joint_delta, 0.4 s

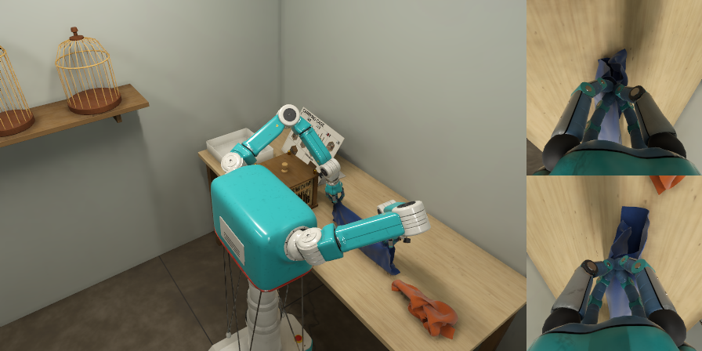R joints 111 58 -122 112 -93 45 118, 484 -242 138, 28 0 -96, -69 70 -20, 3, tips 0 -6 123, 7 0 122, 0 10 121, -7 0 123. L joints 119 33 -123 104 -83 43 132, 476 99 139, 27 0 -96, 67 71 19, 0, tips 0 5 124, 11 0 123, 0 -5 119, -10 0 124. Torso joints 450. Base. Camera -559 -982 1353, 41 70 -59, 85 -52 -2

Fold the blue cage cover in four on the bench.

R443513490611225507738497t500523483i473500478m500475481r531500475 L478467481601245505777500t500476482i468500475m500521484r532500474 T501 B500500500
